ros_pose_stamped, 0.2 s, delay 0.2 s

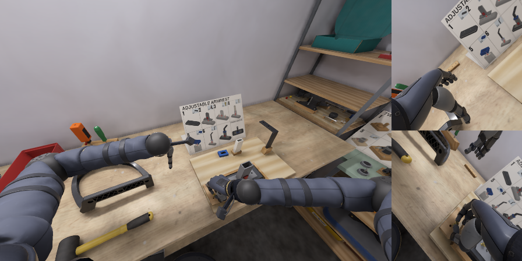R 389 -39 50, 0 0 -100, 67 74 0, 1, tips 18 34 106, 18 56 108, 6 44 71, -10 41 63, -21 39 57. L 491 179 160, 0 0 -100, -94 -33 0, 91, tips 15 7 124, 21 -98 126, 4 -99 125, -13 -99 122, -28 -95 107. Base. Head 7 41. Camera 134 11 647, 75 10 -66, 13 -99 0
right_pose: {position: {x: 0.3894, y: -0.0393, z: 0.0495}, orientation: {x: -0.359, y: -0.933, z: -0.001, w: 0.000}}
right_gripper: {position: 0.0010}
right_thumb: {thumb_x: 0.0178, thumb_y: 0.0340, thumb_z: 0.1064}
right_index: {index_x: 0.0185, index_y: 0.0565, index_z: 0.1080}
right_middle: {middle_x: 0.0063, middle_y: 0.0435, middle_z: 0.0707}
right_ring: {ring_x: -0.0097, ring_y: 0.0409, ring_z: 0.0627}
right_little: {little_x: -0.0210, little_y: 0.0393, little_z: 0.0567}
left_pose: {position: {x: 0.4911, y: 0.1791, z: 0.1599}, orientation: {x: -0.816, y: 0.578, z: 0.000, w: 0.000}}
left_gripper: {position: 0.0907}
left_thumb: {thumb_x: 0.0149, thumb_y: 0.0074, thumb_z: 0.1238}
left_index: {index_x: 0.0206, index_y: -0.0978, index_z: 0.1256}
left_middle: {middle_x: 0.0040, middle_y: -0.0988, middle_z: 0.1251}
left_ring: {ring_x: -0.0126, ring_y: -0.0987, ring_z: 0.1216}
left_little: {little_x: -0.0277, little_y: -0.0945, little_z: 0.1072}
base: {forward: 0.0000, left: 0.0000, turn_left: 0.000}
head: {pan: 0.129, tilt: 0.719}

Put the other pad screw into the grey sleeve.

right_pose: {position: {x: 0.4124, y: -0.0703, z: 0.1195}, orientation: {x: -0.359, y: -0.933, z: -0.001, w: 0.000}}
right_gripper: {position: 0.0003}
right_thumb: {thumb_x: 0.0180, thumb_y: 0.0354, thumb_z: 0.1052}
right_index: {index_x: 0.0189, index_y: 0.0557, index_z: 0.1069}
right_middle: {middle_x: 0.0062, middle_y: 0.0435, middle_z: 0.0705}
right_ring: {ring_x: -0.0098, ring_y: 0.0406, ring_z: 0.0627}
right_little: {little_x: -0.0210, little_y: 0.0395, little_z: 0.0571}
left_pose: {position: {x: 0.4909, y: 0.1791, z: 0.1599}, orientation: {x: -0.816, y: 0.578, z: 0.000, w: 0.000}}
left_gripper: {position: 0.0685}
left_thumb: {thumb_x: 0.0153, thumb_y: -0.0050, thumb_z: 0.1244}
left_index: {index_x: 0.0206, index_y: -0.0875, index_z: 0.1255}
left_middle: {middle_x: 0.0040, middle_y: -0.0869, middle_z: 0.1251}
left_ring: {ring_x: -0.0126, ring_y: -0.0878, ring_z: 0.1215}
left_little: {little_x: -0.0276, little_y: -0.0898, little_z: 0.1087}
base: {forward: -0.0001, left: 0.0000, turn_left: 0.000}
